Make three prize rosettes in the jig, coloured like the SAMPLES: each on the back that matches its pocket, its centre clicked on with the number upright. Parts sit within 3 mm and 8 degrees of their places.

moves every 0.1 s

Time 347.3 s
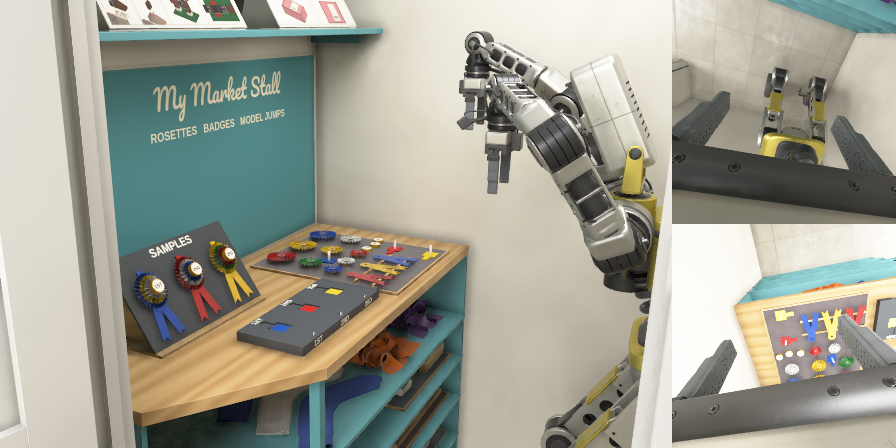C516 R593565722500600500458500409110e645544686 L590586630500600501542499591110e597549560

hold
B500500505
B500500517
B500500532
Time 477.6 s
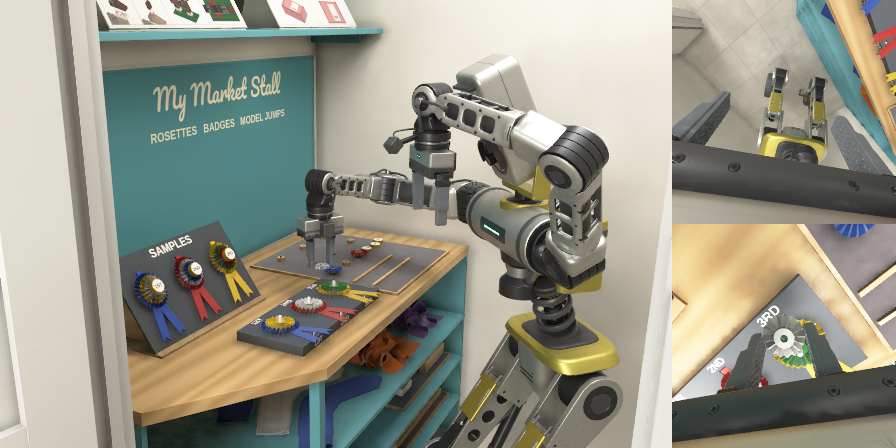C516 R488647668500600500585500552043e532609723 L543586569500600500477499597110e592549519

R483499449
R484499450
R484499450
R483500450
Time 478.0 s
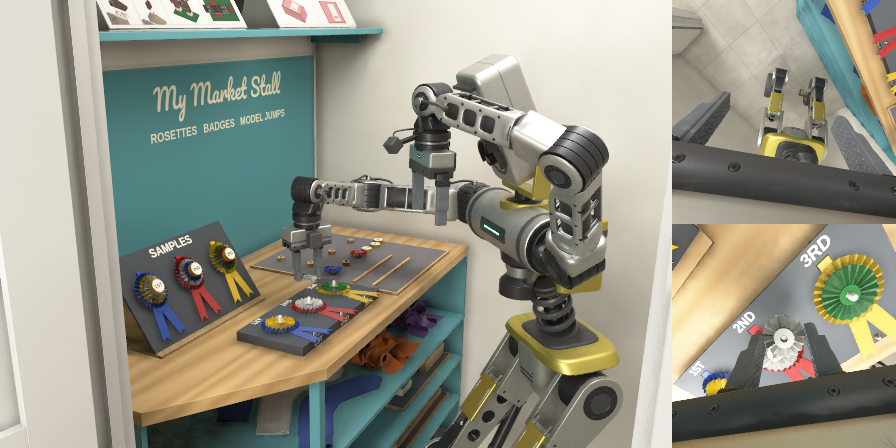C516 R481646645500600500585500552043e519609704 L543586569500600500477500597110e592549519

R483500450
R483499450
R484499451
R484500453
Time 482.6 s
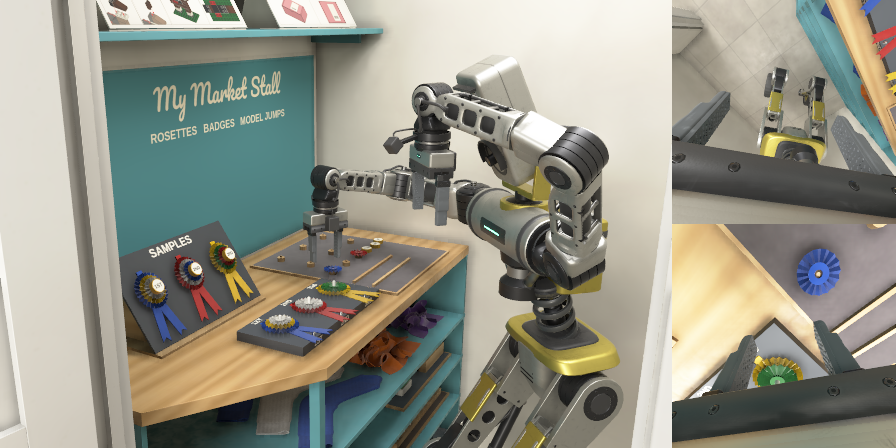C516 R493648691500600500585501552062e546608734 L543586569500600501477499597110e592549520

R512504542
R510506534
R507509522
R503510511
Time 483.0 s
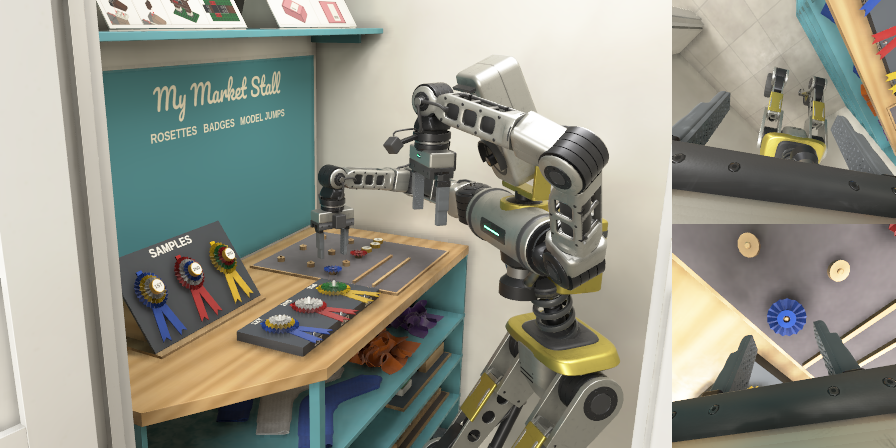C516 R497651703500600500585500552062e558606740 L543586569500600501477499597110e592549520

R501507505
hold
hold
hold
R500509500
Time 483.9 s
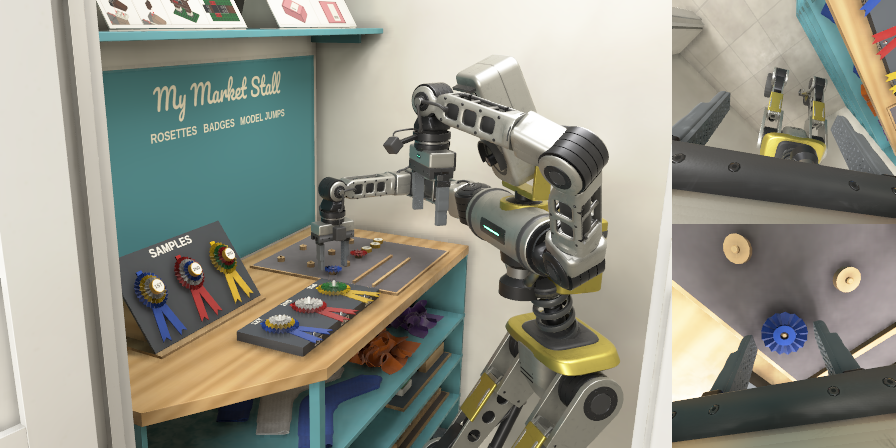C516 R497660704500600500585500552062e559607741 L543586569500600501477499597110e592549520

hold
R500500500
hold
R500500500500500500479
hold
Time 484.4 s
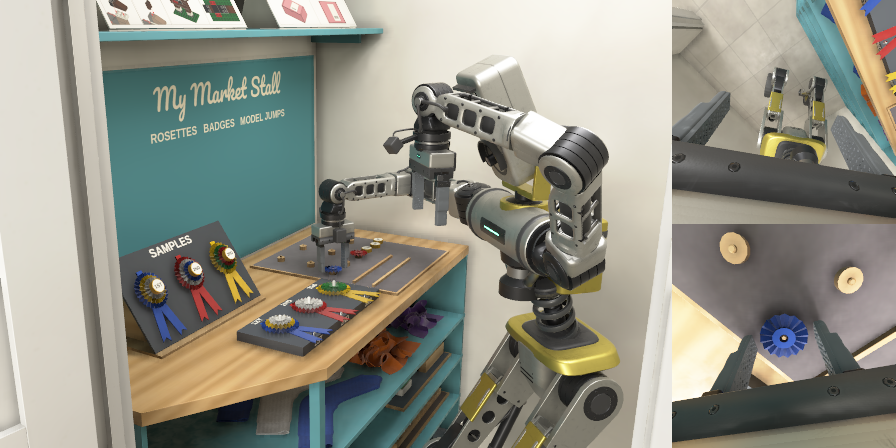C516 R497660704500600500585500552050e559607741 L543586569500600501477499597110e592549520

hold
hold
hold
hold
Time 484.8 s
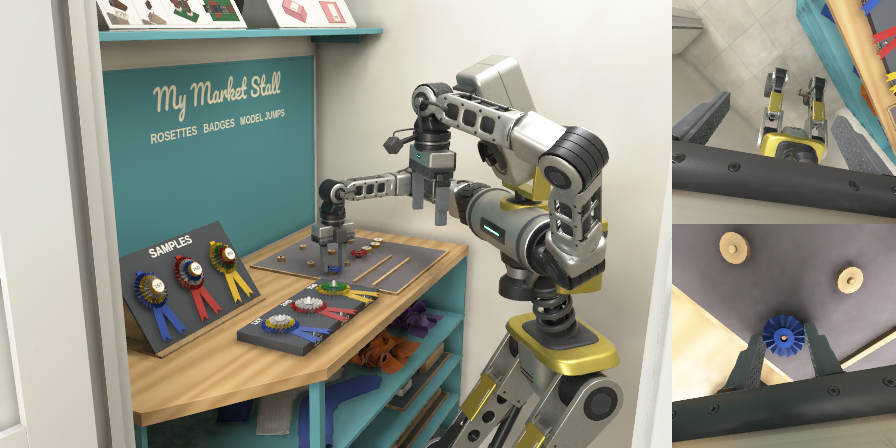C516 R497660704500600500585500552043e559607741 L543586569500600501477499597110e592549520

R500492500
R499482498
R498474490
R496471480
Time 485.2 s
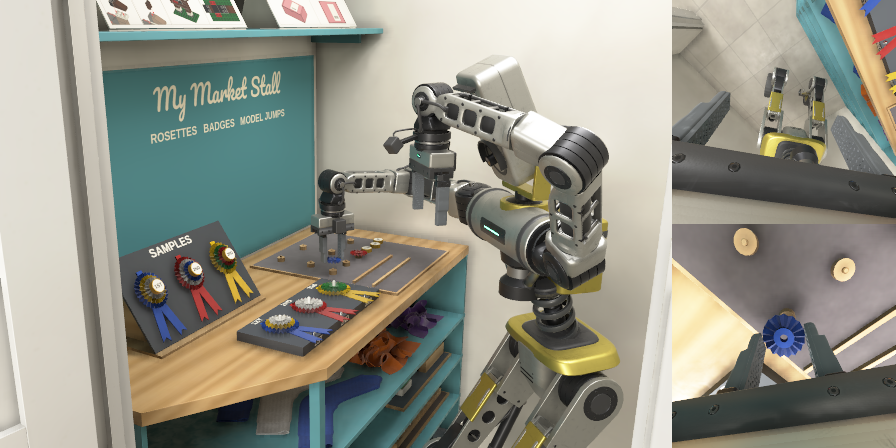C516 R497652701500600500585500552043e558607740 L543586569500600501477499597110e592549520

R493478467
R491487455e466501482
R490494450e463500477
R490498449e464502474
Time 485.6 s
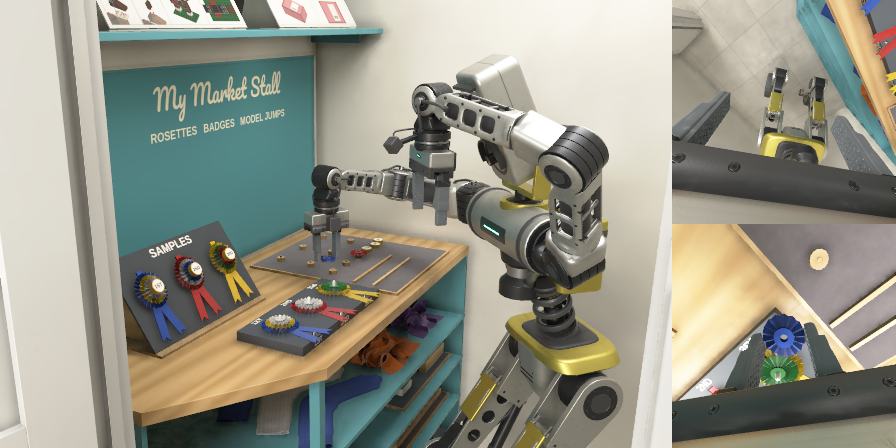C516 R493646682500600500585500552043e544607733 L543586569500600500477500597110e592549519

R490500449e464502470
R490500449
R490499449
R490499449
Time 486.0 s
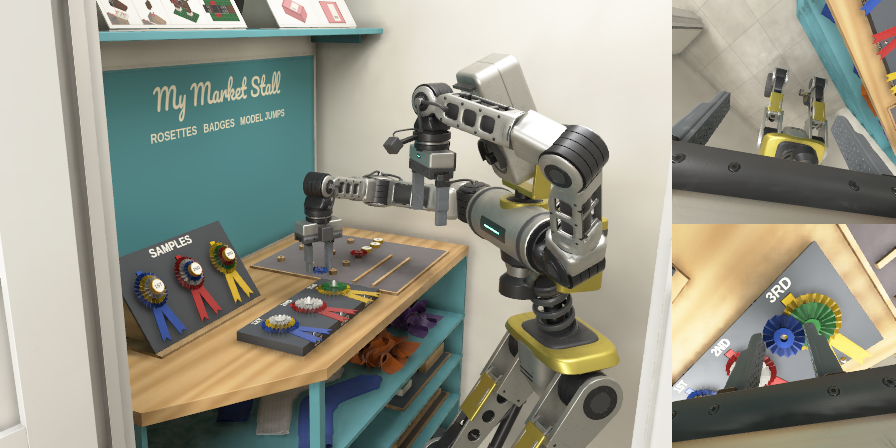C516 R488646659500600500585500552043e529608719 L543586569500600500477500597110e592548519

R490499450
R491500453
R492502460
R493504468
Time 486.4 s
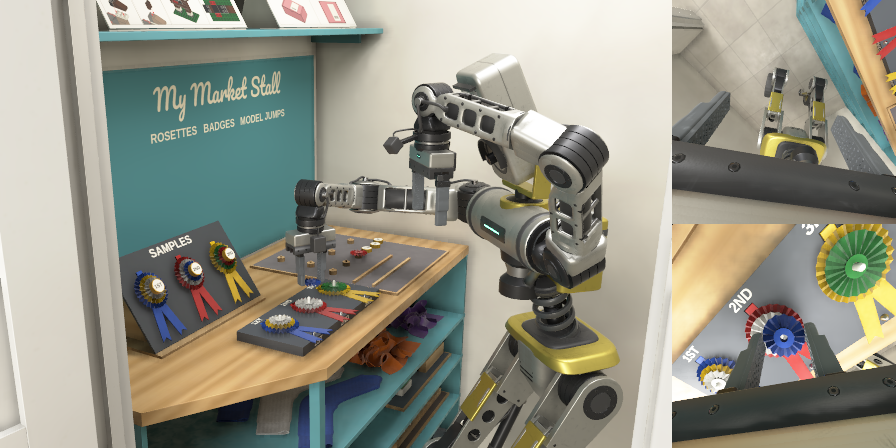C516 R484647639500600500585500552043e518609702 L543586569500600501477499597110e592548519

R496507479
R498509489
R499507496
hold
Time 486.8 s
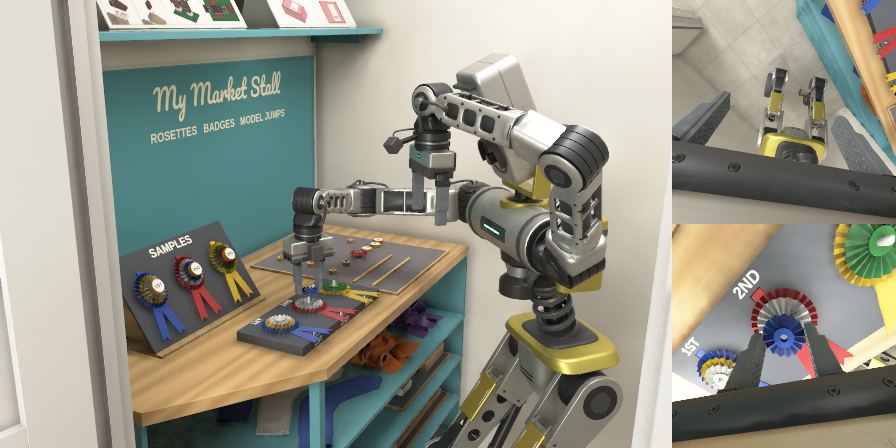C516 R483650635500600500585500552043e516610697 L543586569500600501477499597110e592548519

hold
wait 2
R500504500
R500508500
R500509500
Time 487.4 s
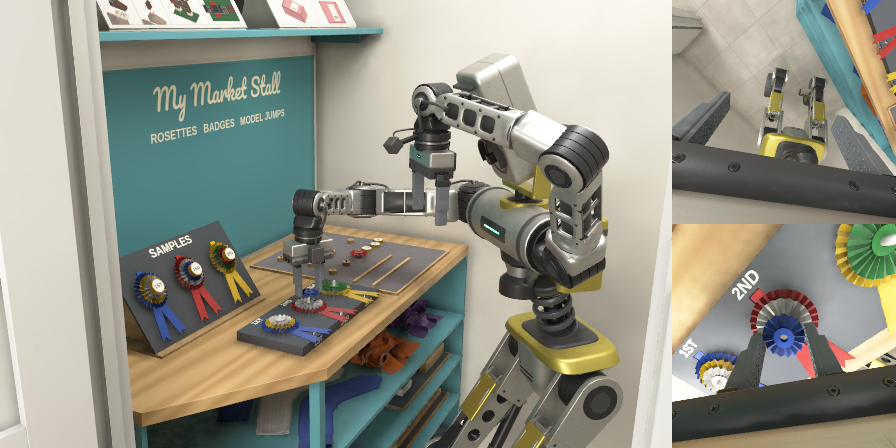C516 R483651635500600500585500552043e516611697 L543586569500600501477499597110e592548519

R500509500
R500509500
R500509500
R500505500
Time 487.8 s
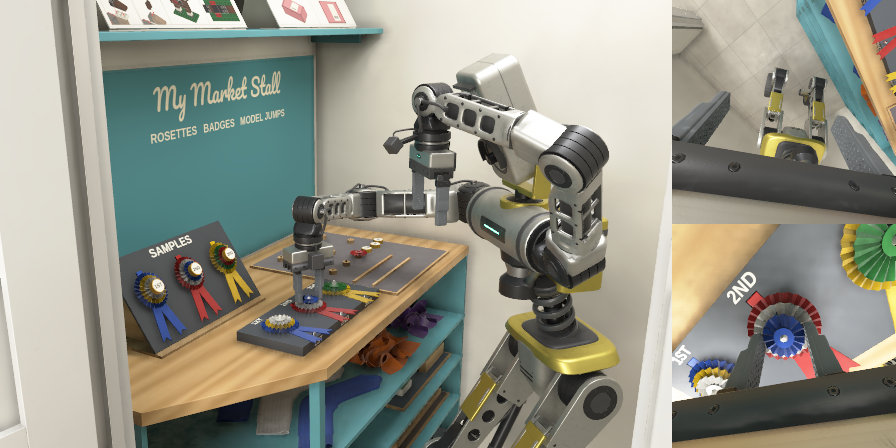C516 R483655635500600500585500552043e517612697 L543586569500600501477499597110e592548519

hold
R500500500
hold
R500500500500500500513
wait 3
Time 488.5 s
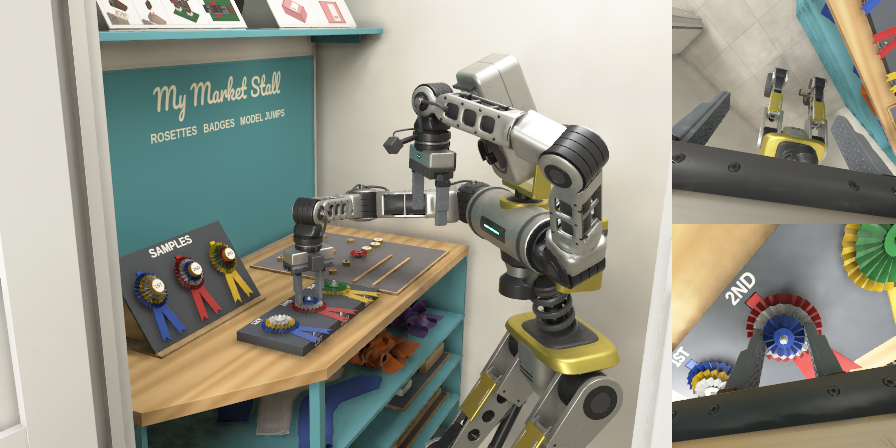C516 R483656635500600500585500552048e517613698 L543586569500600501477499597110e592548519

hold
hold
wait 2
R500491500500500500506
R500482503
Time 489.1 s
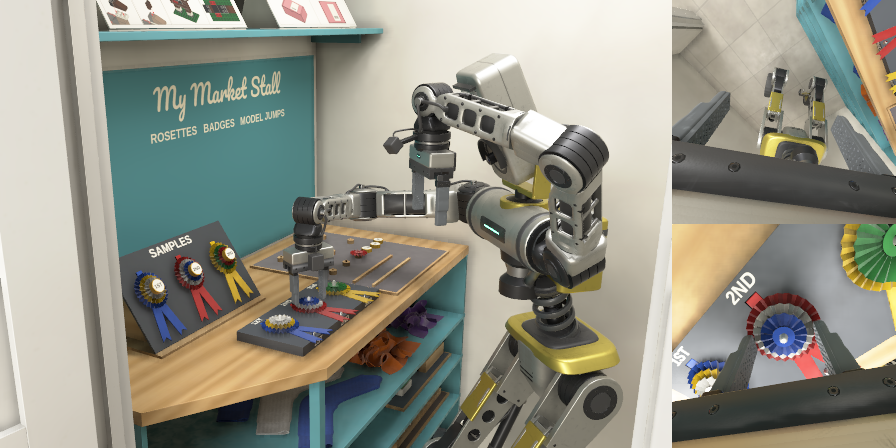C516 R483654635500600500585500552062e517612697 L543586569500600501477499597110e592548519

R504477514
R508478526e509483525
R512485538e516483536
R515494547e523493542
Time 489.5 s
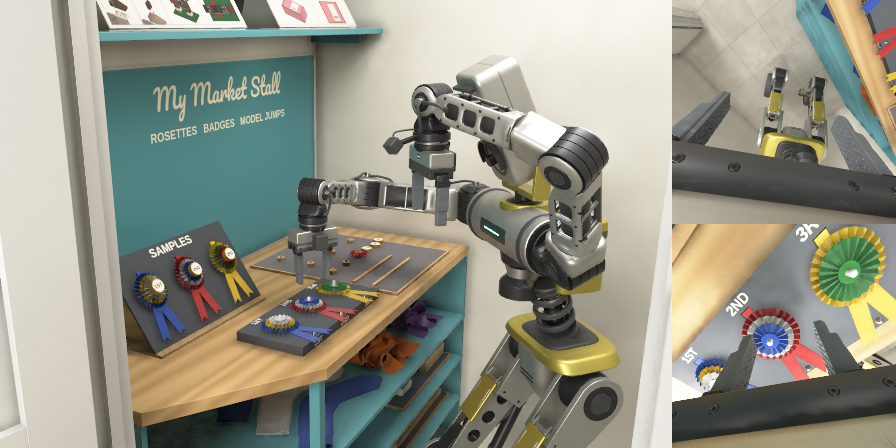C516 R486645645499600500585501552062e521606707 L543586569500600501477499597110e592549520

R516500550e528499542
R515502550
R515502550
R516502551
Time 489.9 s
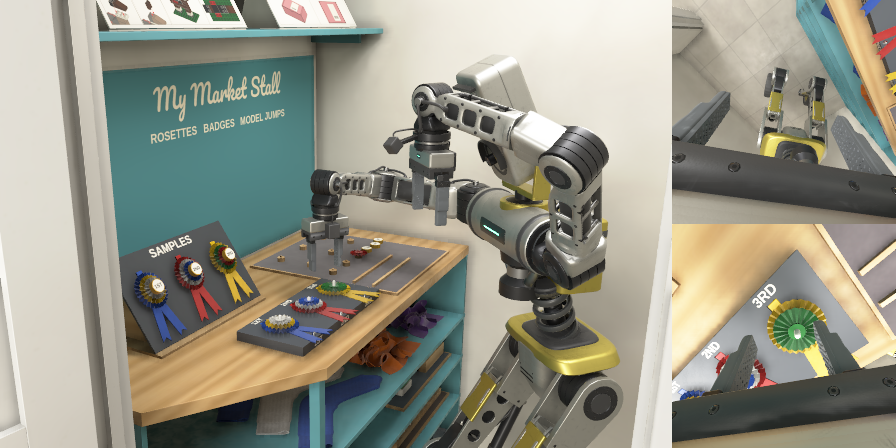C516 R493646668500600500585501552062e535606725 L543586569500600501477499597110e592549519

R516502550
R515501550
R515502550
R516502550
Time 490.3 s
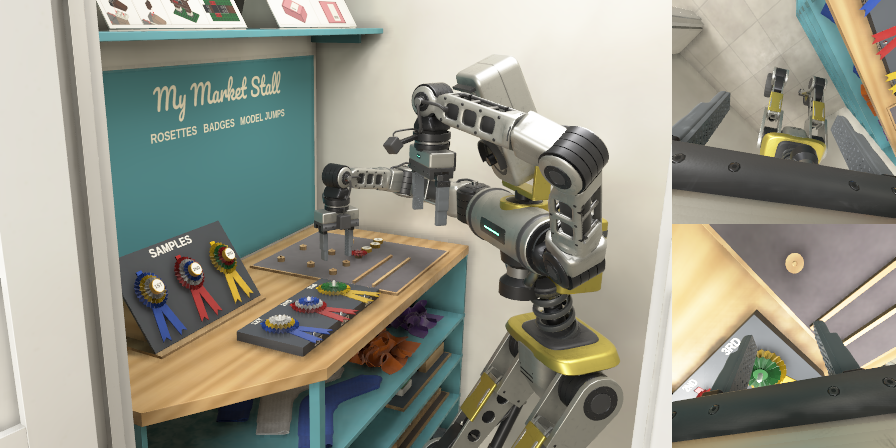C516 R500647690500600500585501552062e553606738 L543586569500600501477499597110e592549519

R516502550
R515502550
R515501550
R515501550
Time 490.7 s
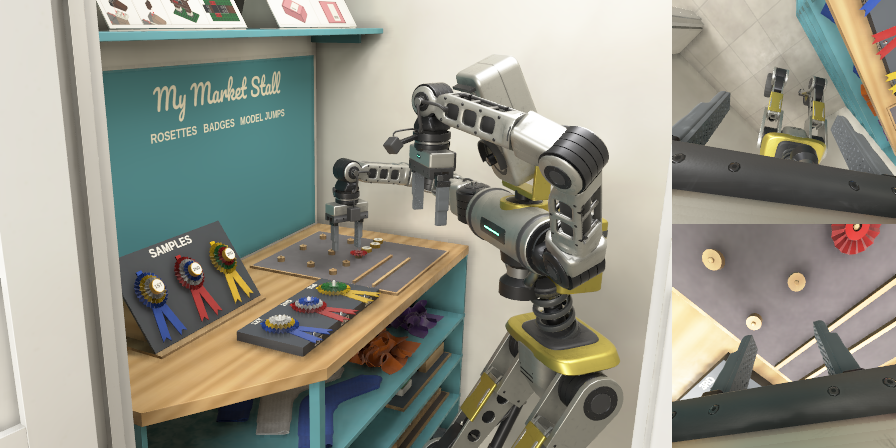C516 R508647713500600500585500552062e572604745 L543586569500600501477499597110e592549519

R515502549
R514503547
R512504541
R510506533
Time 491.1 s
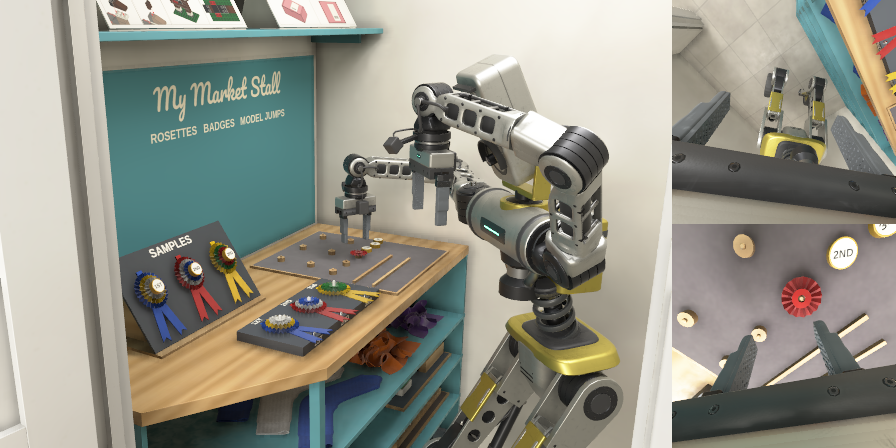C516 R514648733500600500585500552062e585602746 L543586569500600501477499597110e592549519

R507509521
R504510511
R501506504
hold
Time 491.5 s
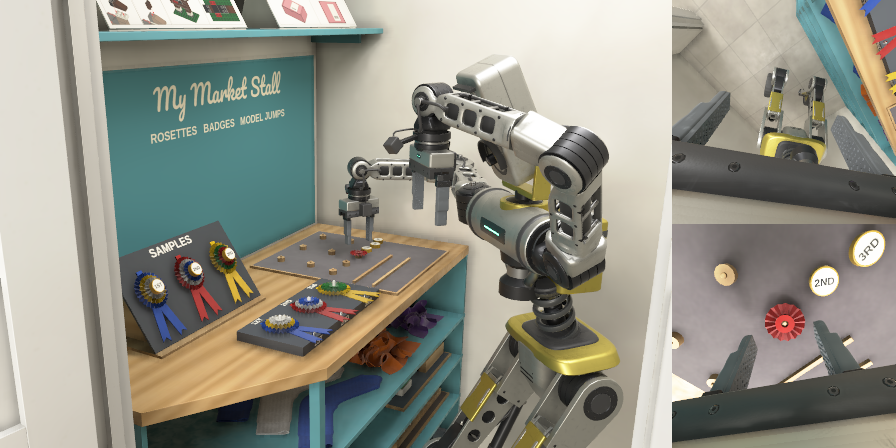C516 R516652739500600500585500552062e588601746 L543586569500600501477499597110e592549519

hold
R500505500
R500510500
R501514500
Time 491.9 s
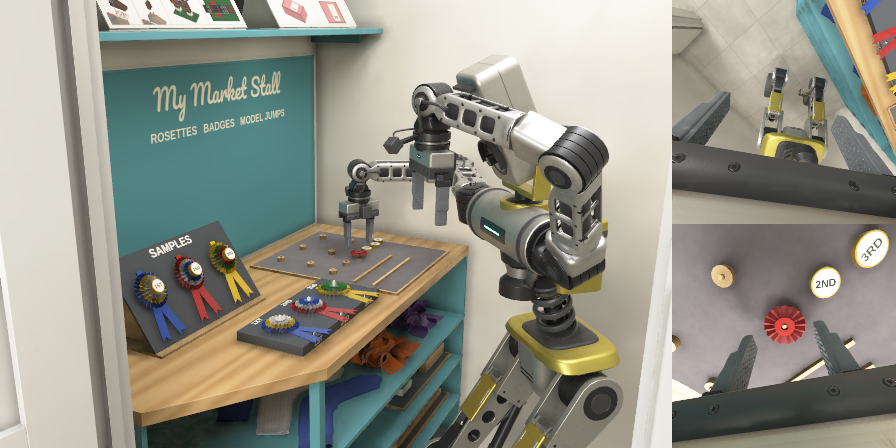C516 R516654739500600500585500552062e588601746 L543586569500600501477499597110e592549519

R501516500e500502500
R500514500e499503500
R499510500e498501500
R500505500e499500500
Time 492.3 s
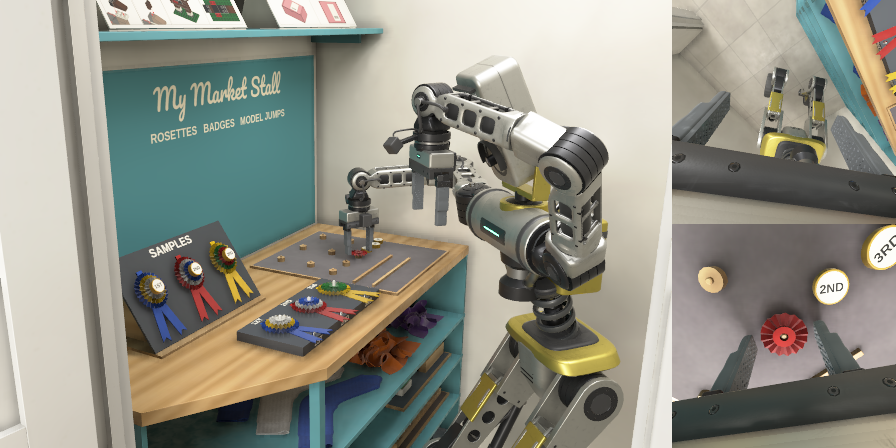C516 R516660739500600500585500552062e588601746 L543586569500600501477499597110e592549520

Re499500500
hold
hold
R500500500500500500479
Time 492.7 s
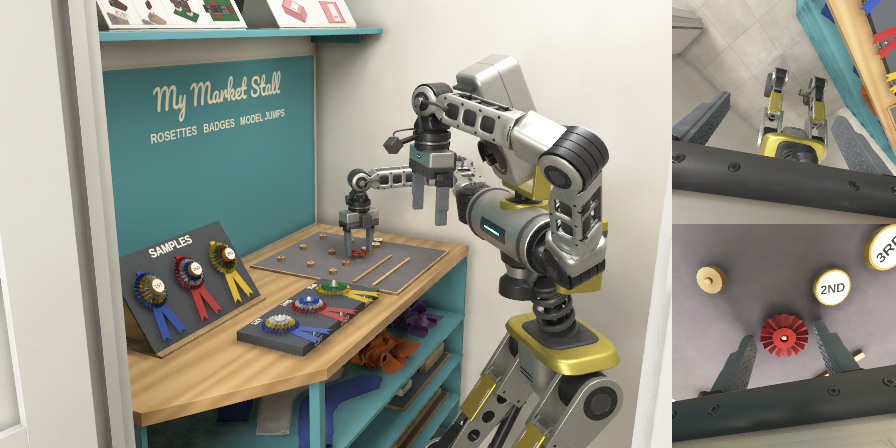C516 R516661739500600500585500552062e588601746 L543586569500600501477499597110e592549519

hold
hold
hold
hold
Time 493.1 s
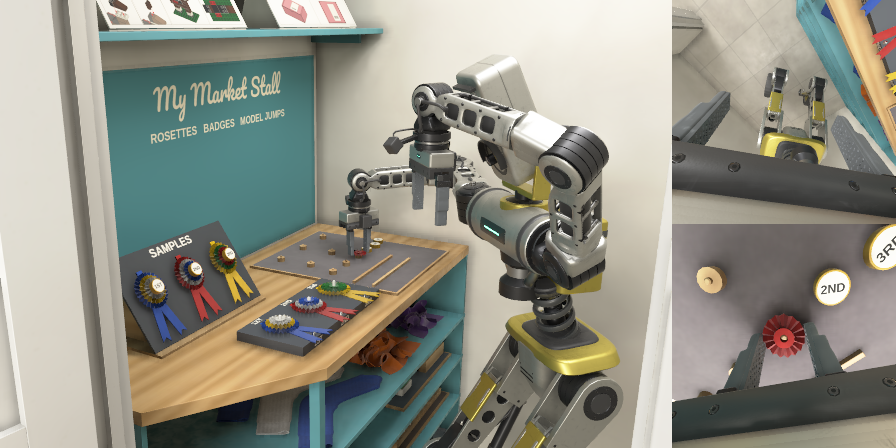C516 R516660739500600500585500552043e588601746 L543586569500600501477499597110e592549519

hold
R500492500
R500483499
R498475492
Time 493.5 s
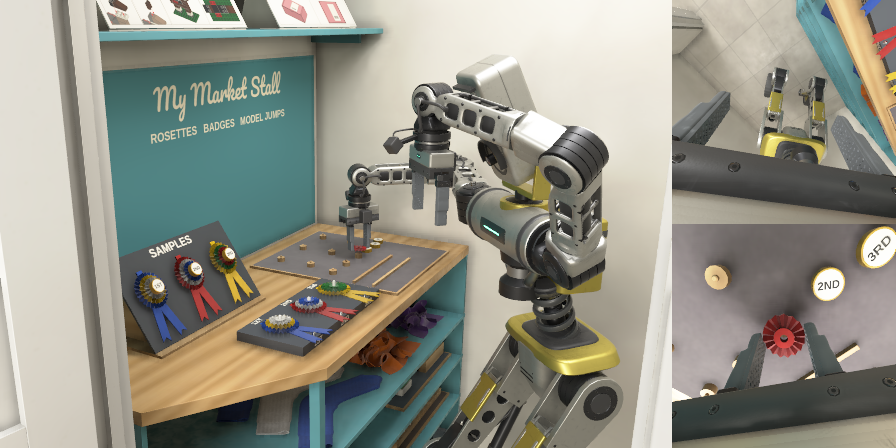C516 R516655739500600500585500552043e588601746 L543586569500600501477499597110e592549519

R496471482
R493477468
R490486457
R488494452
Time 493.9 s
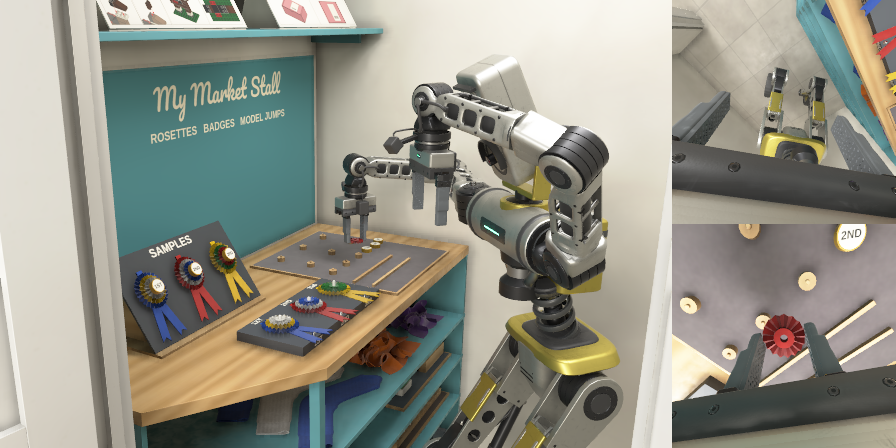C516 R513647723500600500585500552043e582602746 L543586569500600501477499597110e592549519

R488498451
R489500451
R489500451
R489500451
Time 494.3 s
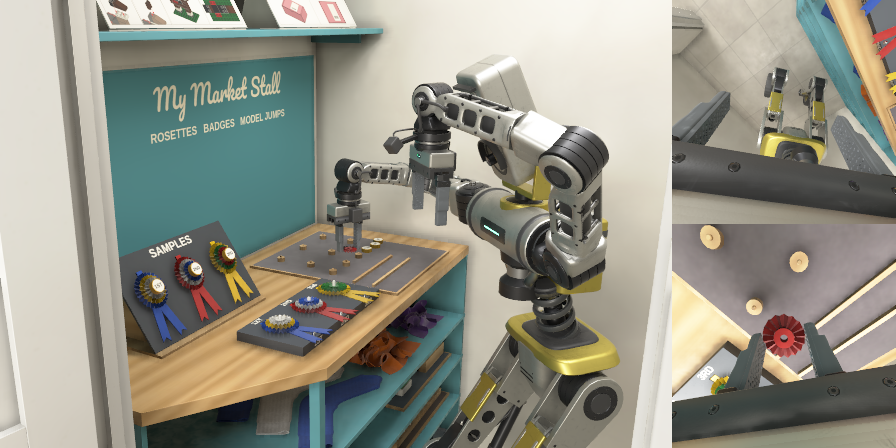C516 R507646701500600500585500552043e567604744 L543586569500600501477499597110e592549519

R488499450
R488499451e458504482
R488500451e459501479
R489500453e461501477
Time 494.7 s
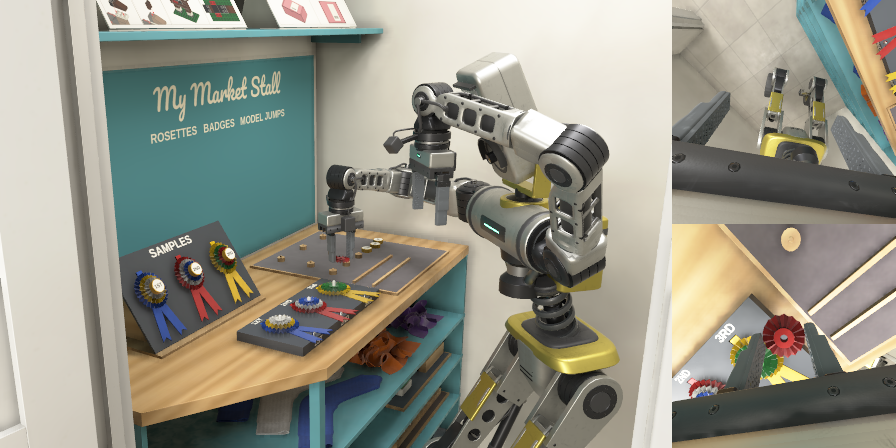C516 R502646680500600500585500552043e548606736 L543586569500600500477500597110e592548519

R490500455
R491502461
R493505469
R496508481
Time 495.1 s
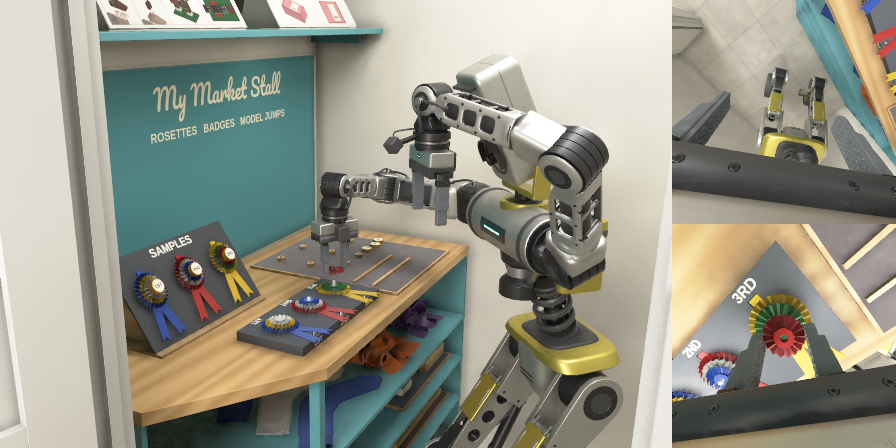C516 R498648664500600500585500552043e535608725 L543586569500600501477499597110e592549519

R498509490
R499506496
hold
hold
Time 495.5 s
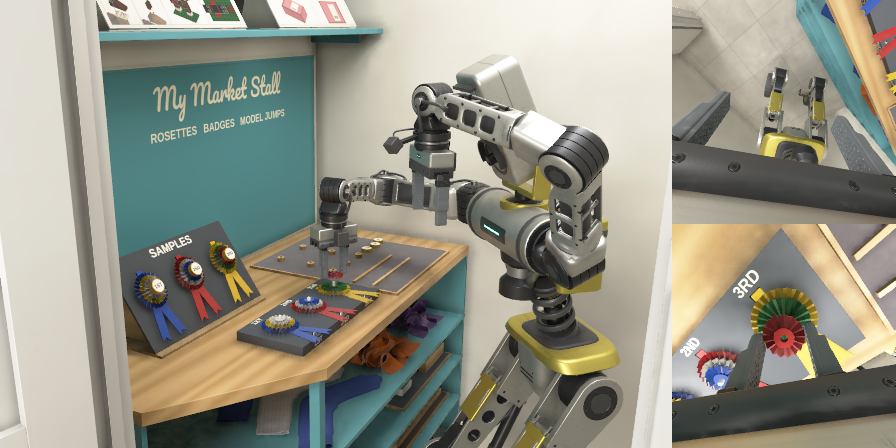C516 R498650662500600500585500552043e533609724 L543586569500600501477499597110e592549519

R500504501
R500508501
R500509500
R500509500
